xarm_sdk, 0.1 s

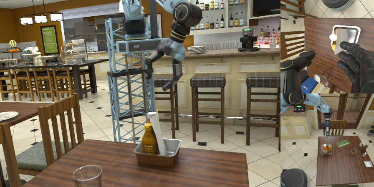R 741 -213 362, -36 -30 -88, 61 64 -46, 63, tips 0 -44 176, 30 42 178, 0 42 178, -30 42 178. Camera 1626 -689 531, -89 39 -22, 42 91 -7
arm.set_servo_cartesian([740.6, -212.6, 362.4, -152.3, -2.8, 135.3])
arm.set_gripper_position(352)
arm.move_thumb(0.0, -44.2, 176.1)
arm.move_index(30.3, 42.1, 177.9)
arm.move_middle(0.0, 42.2, 178.2)
arm.move_ring(-30.3, 42.2, 178.0)

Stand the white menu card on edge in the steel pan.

finish()
